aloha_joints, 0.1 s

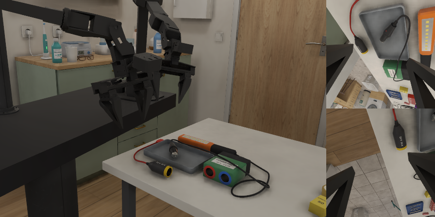R joints 52 25 77 -13 68 69, 407 -98 146, 26 0 -96, 23 97 7, 66. L joints 43 10 103 14 39 -6, 391 115 150, 24 -44 -87, 67 72 -18, 66. Camera 783 -650 371, -45 84 -28, 88 48 3
[0.755, 0.179, 1.795, 0.251, 0.684, -0.098, 1.00, 0.902, 0.435, 1.351, -0.220, 1.193, 1.204, 1.00]

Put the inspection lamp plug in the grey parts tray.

[0.753, 0.159, 1.806, 0.250, 0.693, -0.098, 1.00, 0.903, 0.415, 1.371, -0.220, 1.194, 1.205, 1.00]
